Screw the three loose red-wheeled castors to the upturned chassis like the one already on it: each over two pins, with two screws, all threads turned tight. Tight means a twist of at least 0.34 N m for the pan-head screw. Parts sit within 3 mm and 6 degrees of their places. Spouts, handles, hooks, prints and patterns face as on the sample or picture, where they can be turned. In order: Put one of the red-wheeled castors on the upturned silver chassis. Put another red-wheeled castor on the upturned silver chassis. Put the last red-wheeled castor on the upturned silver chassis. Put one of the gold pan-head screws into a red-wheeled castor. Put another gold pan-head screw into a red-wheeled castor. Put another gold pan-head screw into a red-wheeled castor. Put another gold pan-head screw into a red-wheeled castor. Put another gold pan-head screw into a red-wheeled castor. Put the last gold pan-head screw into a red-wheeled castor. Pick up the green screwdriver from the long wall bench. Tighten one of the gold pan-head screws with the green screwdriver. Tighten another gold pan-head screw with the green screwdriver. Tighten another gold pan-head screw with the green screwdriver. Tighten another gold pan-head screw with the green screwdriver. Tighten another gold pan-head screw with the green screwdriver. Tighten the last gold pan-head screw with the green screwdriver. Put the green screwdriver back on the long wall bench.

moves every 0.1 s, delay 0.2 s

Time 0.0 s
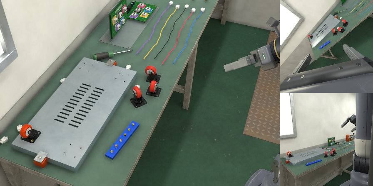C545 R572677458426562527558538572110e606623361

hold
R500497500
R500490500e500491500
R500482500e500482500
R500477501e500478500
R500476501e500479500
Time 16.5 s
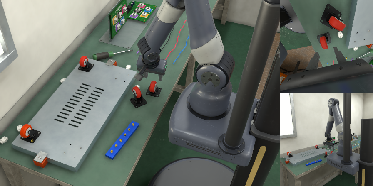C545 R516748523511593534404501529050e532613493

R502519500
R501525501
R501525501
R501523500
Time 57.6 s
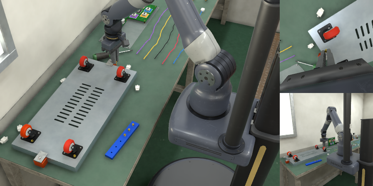C545 R475750549500600500443500418008e518628515

R506505496
hold
hold
hold
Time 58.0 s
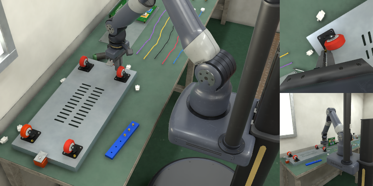C545 R478756547500600500443500418008e516630516

hold
R501500499
R501500498
hold
R501499500
R501499500
hold
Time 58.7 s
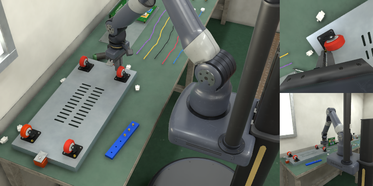C545 R478756546500600500443500418008e516630516

R501501500
R501503500
R501505500
R501505500
R501505500
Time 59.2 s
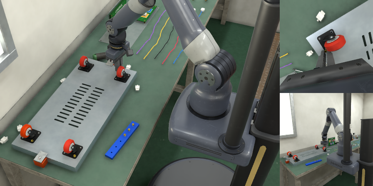C545 R478758547500600500443500418008e516630517

R500505500
R500504499
hold
R501500500
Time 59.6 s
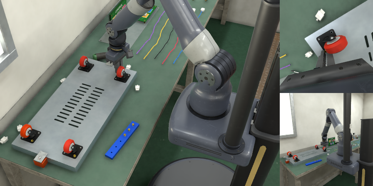C545 R478760546500600500443500418008e515631518

hold
hold
R501500500500500500510
hold
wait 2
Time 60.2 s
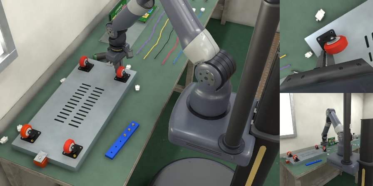C545 R478760546500600500443500418012e514632518

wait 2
R497494502
R494487505
R493478506
R492469505
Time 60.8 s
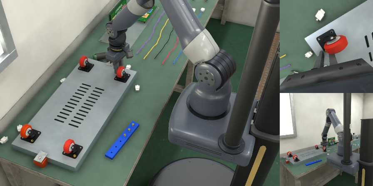C545 R477759547500600500443500418018e515631518

R492460502
R492456497
R496467479
R502484460
